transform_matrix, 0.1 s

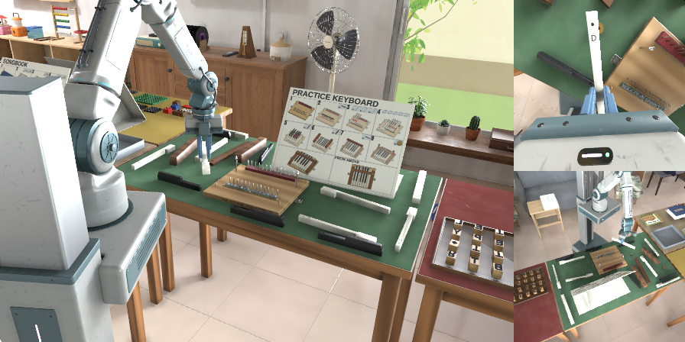R 489 -163 896, 0 1 -100, 23 -97 -1, 14. Base. Camera -738 -412 1431, 90 6 -43, 8 -100 2
matrix: 0.972 0.234 -0.003 0.489 0.234 -0.972 0.006 -0.163 -0.002 -0.007 -1.000 0.896; gripper: 0.014
base: 0.000 0.000 0.000

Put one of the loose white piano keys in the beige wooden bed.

matrix: 0.990 -0.144 -0.005 0.494 -0.144 -0.990 0.001 -0.228 -0.005 -0.001 -1.000 0.893; gripper: 0.000
